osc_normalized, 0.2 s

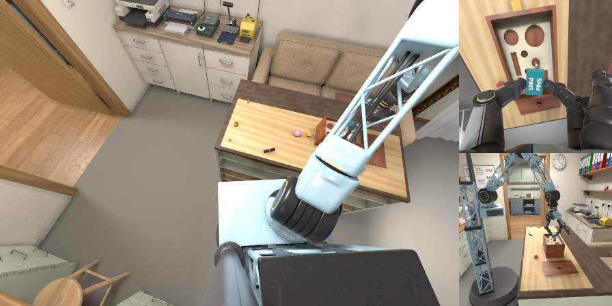R 499 -497 193, 8 -3 -100, 85 -53 8, 31, tips 0 -30 176, 30 111 168, 0 24 178, -30 111 167. Camera 1 200 951, 43 -2 -90, -5 -100 0

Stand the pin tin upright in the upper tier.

[0.018, -0.130, -0.169, -0.027, 0.008, 0.222, 0.80, 0.000, 0.000, 0.000, 0.000, 0.000, 0.000, 0.000, 0.000, 0.000, 0.000, 0.000, 0.000]
